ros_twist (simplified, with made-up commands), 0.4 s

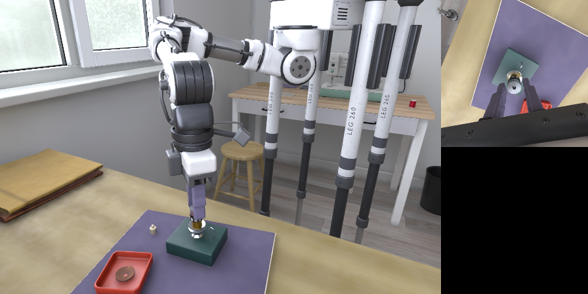R 718 150 103, -1 0 -100, 38 93 0, 30. Camera 973 508 399, -61 -70 -38, -75 66 0

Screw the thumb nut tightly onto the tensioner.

twist: {linear: {x: 0.000, y: -0.001, z: 0.001}, angular: {x: 0.02, y: -0.01, z: 2.08}}
gripper: {position: 0.030}
